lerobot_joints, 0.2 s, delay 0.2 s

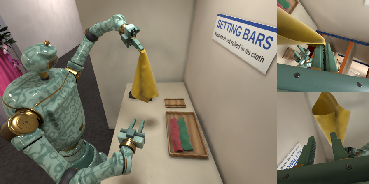R joints 43 20 -2 91 128 -88 -27, 566 -146 287, 27 96 3, -96 27 0, 31. L joints 155 30 -121 78 -52 54 59, 579 92 567, 60 -60 -53, 25 -49 83, 2. Torso joints 327. Base. Camera 616 -607 786, -8 82 -57, 100 5 -5
{"right_j1.pos": 42.9, "right_j2.pos": 20.4, "right_j3.pos": -2.4, "right_j4.pos": 91.2, "right_j5.pos": 128.4, "right_j6.pos": -87.8, "right_j7.pos": -27.3, "right_grip.pos": 28, "left_j1.pos": 155.2, "left_j2.pos": 30.0, "left_j3.pos": -120.9, "left_j4.pos": 77.8, "left_j5.pos": -52.3, "left_j6.pos": 54.0, "left_j7.pos": 58.7, "left_grip.pos": 2, "t1.pos": 326.5, "forward.pos": 0.0, "left.pos": 0.0, "turn_left.pos": 0.0}

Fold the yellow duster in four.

{"right_j1.pos": 42.8, "right_j2.pos": 20.4, "right_j3.pos": -2.4, "right_j4.pos": 91.1, "right_j5.pos": 128.4, "right_j6.pos": -87.8, "right_j7.pos": -27.4, "right_grip.pos": 28, "left_j1.pos": 155.3, "left_j2.pos": 28.3, "left_j3.pos": -120.7, "left_j4.pos": 74.8, "left_j5.pos": -53.7, "left_j6.pos": 61.4, "left_j7.pos": 55.4, "left_grip.pos": 0, "t1.pos": 327.0, "forward.pos": -0.1, "left.pos": 0.0, "turn_left.pos": 0.0}
